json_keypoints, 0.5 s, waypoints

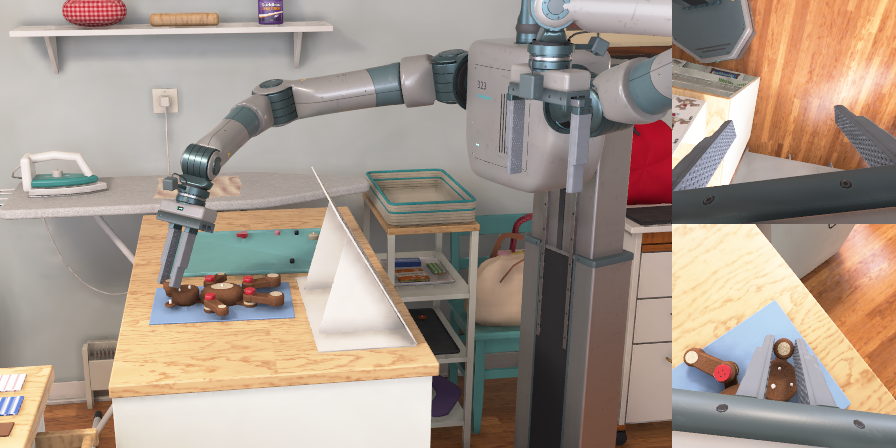R 788 -248 69, 39 17 -91, 40 -91 0, 26. L 407 456 398, 0 0 -100, 0 100 0, 128. Base. Camera 1360 1517 736, -46 -84 -29, -87 48 -1
{"right": {"points": [741.5, -268.3, 177.6, 778.6, -226.8, 68.9, 797.0, -268.6, 68.8]}, "left": {"points": [406.7, 455.9, 518.0, 406.5, 529.8, 397.9, 406.5, 381.8, 398.1]}, "base": [0.0, 0.0, 0.000]}

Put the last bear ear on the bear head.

{"right": {"points": [742.5, -268.7, 161.6, 779.6, -227.5, 52.8, 797.9, -268.9, 52.8]}, "left": {"points": [406.8, 456.1, 518.0, 406.6, 530.0, 397.9, 406.6, 382.0, 398.0]}, "base": [0.0, 0.1, 0.000]}
